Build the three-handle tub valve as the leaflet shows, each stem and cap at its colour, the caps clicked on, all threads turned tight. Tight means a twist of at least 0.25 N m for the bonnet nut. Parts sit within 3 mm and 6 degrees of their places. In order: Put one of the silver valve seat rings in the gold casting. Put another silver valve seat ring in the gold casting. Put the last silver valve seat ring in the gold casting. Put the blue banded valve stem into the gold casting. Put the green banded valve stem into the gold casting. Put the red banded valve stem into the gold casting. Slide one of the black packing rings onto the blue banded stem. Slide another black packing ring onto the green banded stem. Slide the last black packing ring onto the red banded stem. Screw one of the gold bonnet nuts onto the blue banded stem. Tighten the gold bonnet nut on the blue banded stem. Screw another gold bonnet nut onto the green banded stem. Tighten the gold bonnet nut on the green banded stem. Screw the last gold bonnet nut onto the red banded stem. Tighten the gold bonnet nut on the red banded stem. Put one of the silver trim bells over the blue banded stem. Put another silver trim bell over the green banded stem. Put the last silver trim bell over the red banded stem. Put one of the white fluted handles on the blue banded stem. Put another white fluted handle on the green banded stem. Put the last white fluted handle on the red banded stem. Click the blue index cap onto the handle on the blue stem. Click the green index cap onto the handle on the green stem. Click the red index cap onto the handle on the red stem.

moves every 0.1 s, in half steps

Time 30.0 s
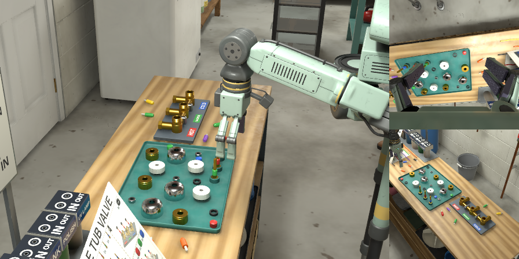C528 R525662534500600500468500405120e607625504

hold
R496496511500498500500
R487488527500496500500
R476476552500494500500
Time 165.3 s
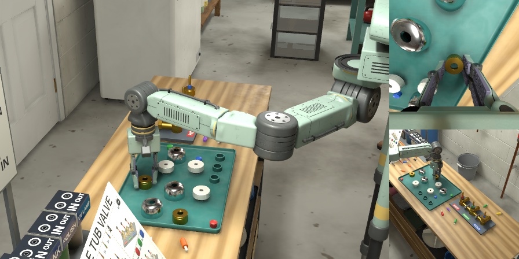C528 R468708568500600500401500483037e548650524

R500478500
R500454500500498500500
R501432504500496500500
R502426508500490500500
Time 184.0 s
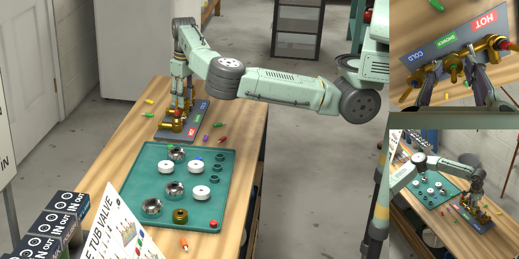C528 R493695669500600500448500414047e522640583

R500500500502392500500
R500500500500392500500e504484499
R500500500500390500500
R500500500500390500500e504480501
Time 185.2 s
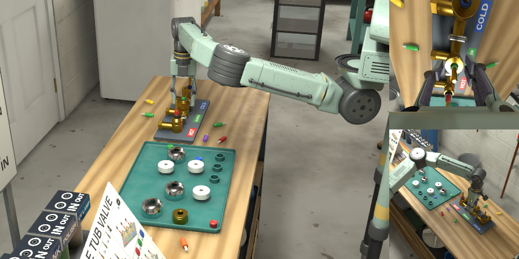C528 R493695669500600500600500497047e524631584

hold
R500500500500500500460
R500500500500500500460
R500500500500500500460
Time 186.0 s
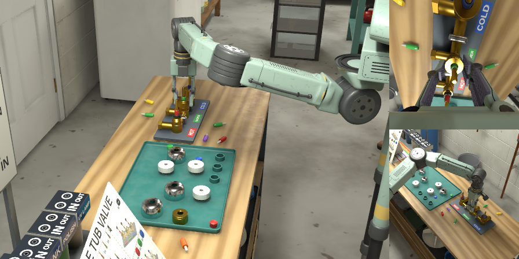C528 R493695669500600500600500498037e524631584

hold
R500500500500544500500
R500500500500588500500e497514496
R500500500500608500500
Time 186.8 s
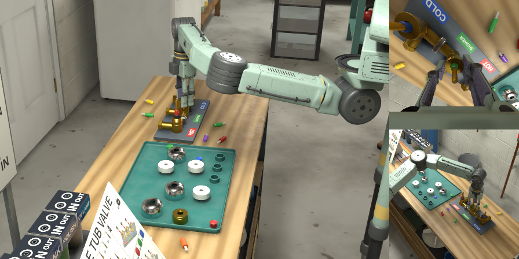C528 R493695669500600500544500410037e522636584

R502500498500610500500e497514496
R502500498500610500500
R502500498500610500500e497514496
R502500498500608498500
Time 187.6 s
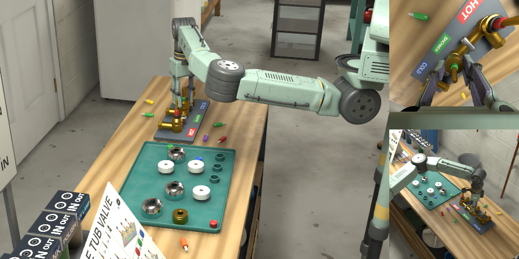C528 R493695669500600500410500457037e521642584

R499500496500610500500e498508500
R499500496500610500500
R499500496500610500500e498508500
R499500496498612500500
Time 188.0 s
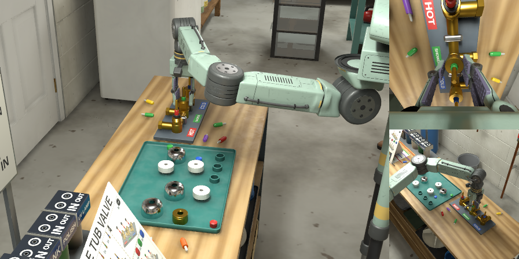C528 R493695669500600501406500535037e521644583

R500500498498608500500e500506500
R498500498500608500500
R498500498500610500500e500508498
R498500498500608500500
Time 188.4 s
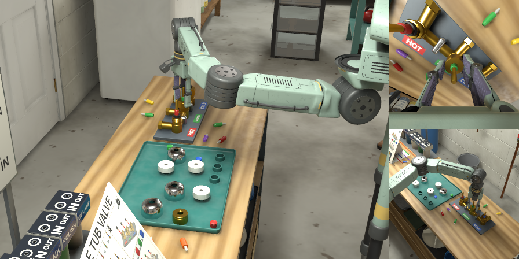C528 R493696669500600500459500591037e521646584

R498500498500608502500e500504498
R498500498500612502500
R498500498500612502500e500500500
R498500498500610500500
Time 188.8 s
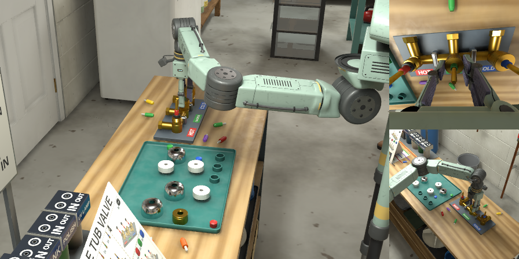C528 R493696669500600500536500593037e521647584

R498500500500606500500
R498500500500590500500e500502500
R500500500500566500510
R500500500500538500500
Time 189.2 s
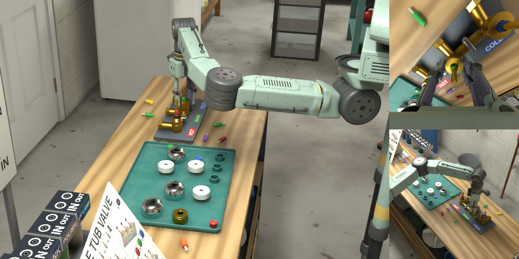C528 R493696669500600500583500557037e520648584

hold
hold
hold
hold
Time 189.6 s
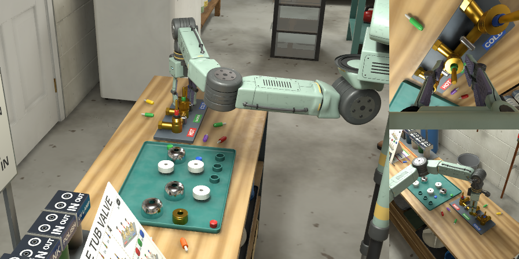C528 R493696669500600500588500547047e520648584

R500500500500454500500
R500500500500408500500e501496496
R500500500500388500500
R500500498500384500500e501490496
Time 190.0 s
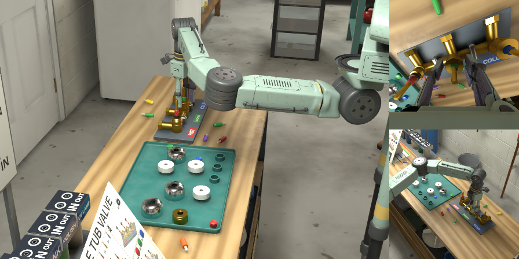C528 R493696669500600500543500590047e520648584

R500500500500386500500
R500500500500386500500e502488498
R500500502500386500500
R500500500500384500500
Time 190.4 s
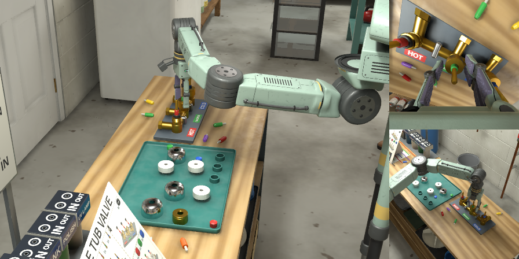C528 R493696669500600500472500596047e521646583

R500500500500386500500e500492502
R500500500500386500500
R500498500500386500500e502486500
R500500500500384500500
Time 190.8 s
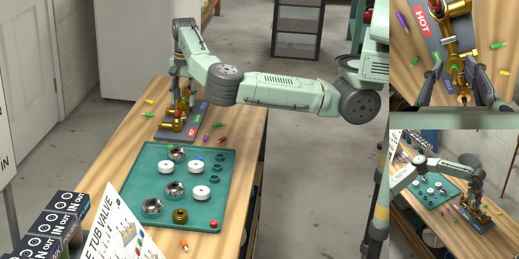C528 R493696669500600500406500535047e521644583

R500500500500384500500e502492498
R500500500500388500500e502492498
R500500500500388500500e502486500
R500500500500384500500
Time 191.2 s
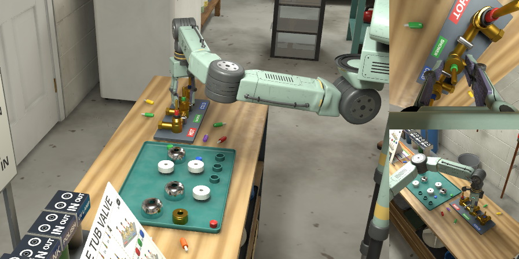C528 R493696669500600500406500465047e521642583

R500500500500384500500e502490500
R500500500502388500500
R498500500502408500500e502488500
R500500500500428500500
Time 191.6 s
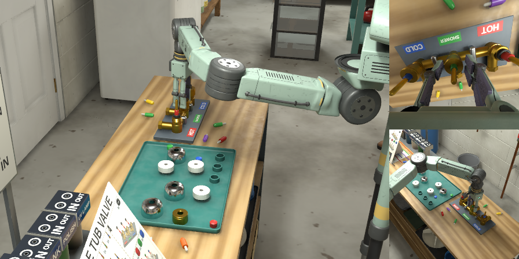C528 R493696669500600500458500409047e522640583

R500500500500460500500
hold
R500500500500498500500
R500500500500500500460
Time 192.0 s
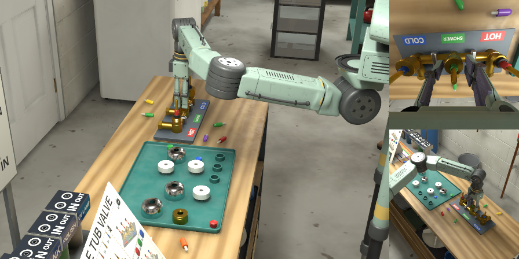C528 R493696669500600500475500403047e522640583

R500500500500500500460
R500500500500500500460
R500500500500500500460
hold
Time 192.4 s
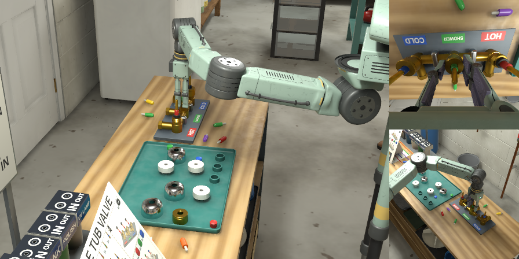C528 R493696669500600500475500403038e522640583

hold
hold
hold
R500500498500544500500e500502498
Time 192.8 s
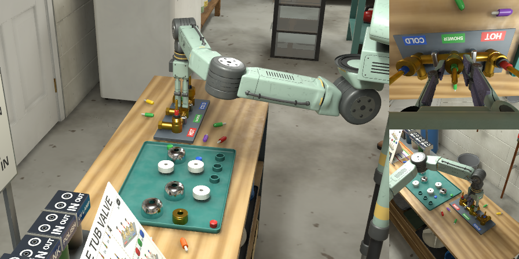C528 R493696669500600500473500404037e522640583

R500500498500588500500
R500500498500610500500e498510500
R500500498500608500500
R500500498500610500500e498510500
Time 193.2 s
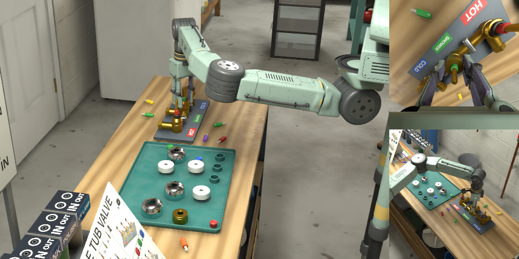C528 R493696669500600500413500450037e521642583

R500500498500610500500
R500500498500608500500e498510500
R500500498498610500500
R500500498500610500500e498506502
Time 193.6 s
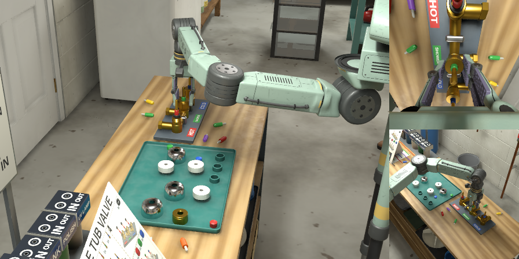C528 R493696669500600500404500527037e521644583

R500500498500606500500
R500500498500590500500
R500500498500568500500e500500500
R500500498500554500500
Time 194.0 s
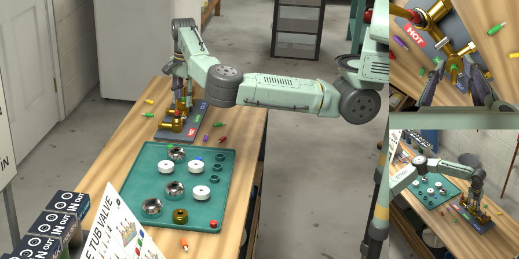C528 R493696669500600500432500573037e521645584

R500500498500546500500
R500500498500542502500
R500500498500540502500
R500500498500542500500
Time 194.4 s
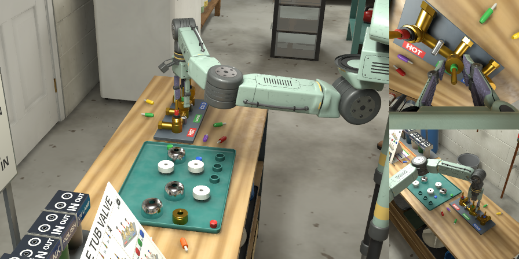C528 R493696669500600500462500592037e521646584

R500500500500542500500e500498500
R500500500500540500500
R500500498500542500500
R500500498500544500500
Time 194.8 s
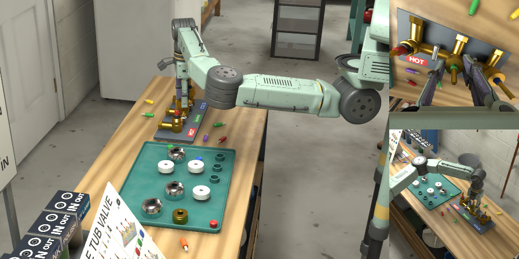C528 R493696669500600500491500600038e521647584

R500500498500544500500
R500500500500542500500
R502500500500540500500e500498500
R502500498498526500500
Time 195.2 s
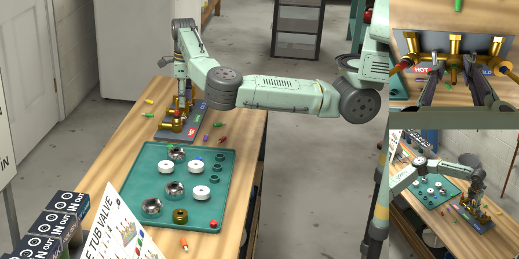C528 R493696669500600501515499599038e521647584

R500500498498512500500
hold
hold
R500498498500508500500
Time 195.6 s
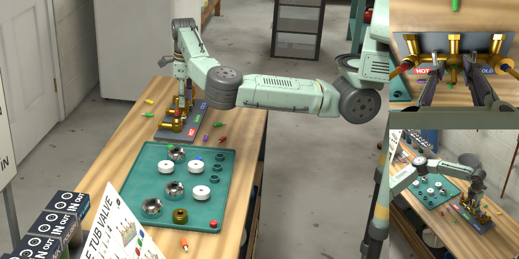C528 R493696669500600500521500598037e521647584

R500498498500516500500
hold
hold
hold
R500500500500502500510
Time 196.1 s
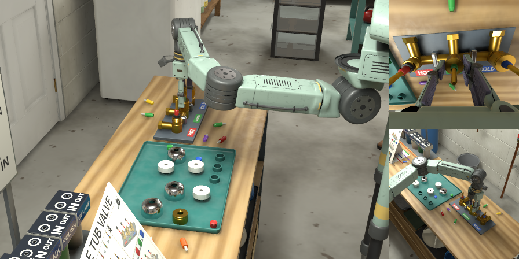C528 R493696669500600500527500596037e521647584

hold
hold
hold
hold
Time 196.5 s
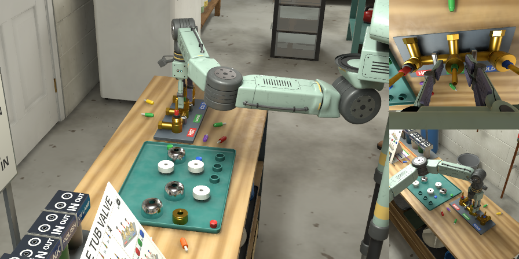C528 R493696669500600500528500596047e521647584

hold
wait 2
R500478500500500500504
R500452500
R500424500e506456509
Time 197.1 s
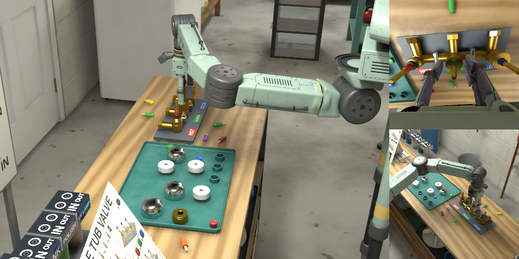C528 R493693669500600500528500596049e521645584

R500410498500498500500e509446506
R501412485500490500500e513434495
R500432469500480500500e516436478
R498460441498472500500
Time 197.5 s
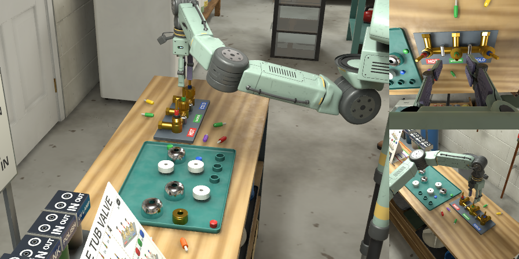C528 R493674666500600500521500598051e523633583

R499486416500466500500
R501500402500464500500e516498409
R501500396500464498500e522498406
R501500396500464498500e528494409
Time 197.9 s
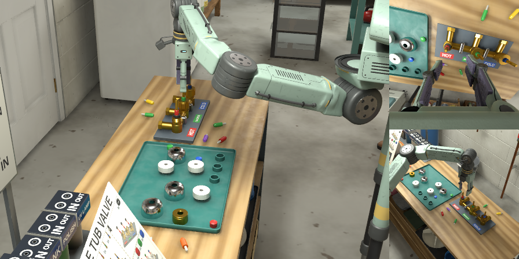C528 R493672647500600500496500600051e527631565

R500502398500462498500
R499504396500462500500
R502504400500464498500e539500421
R502508398498464498500
